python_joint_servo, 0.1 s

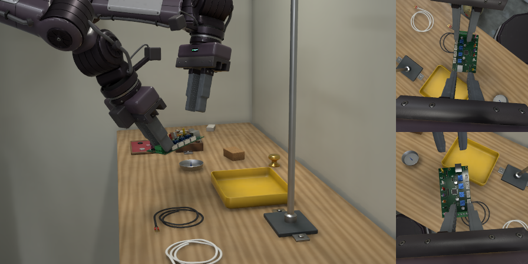R joints 53 4 -67 42 -47 -12 -154, 600 78 135, 20 51 -84, 97 -23 9, 19. L joints 38 -7 26 55 -48 -94 109, 612 173 191, 1 -31 -95, -97 21 -8, 19. Torso joints 930. Camera 1192 -616 375, -57 78 -24, 81 58 -3
right.servo_j([0.921, 0.064, -1.172, 0.736, -0.819, -0.209, -2.694])
right.gripper.move(0.019)
left.servo_j([0.657, -0.117, 0.451, 0.955, -0.838, -1.635, 1.896])
left.gripper.move(0.019)
torso.move(0.930)

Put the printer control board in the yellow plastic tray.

right.servo_j([0.920, 0.066, -1.172, 0.739, -0.819, -0.210, -2.693])
right.gripper.move(0.000)
left.servo_j([0.653, -0.102, 0.401, 0.911, -0.813, -1.571, 1.886])
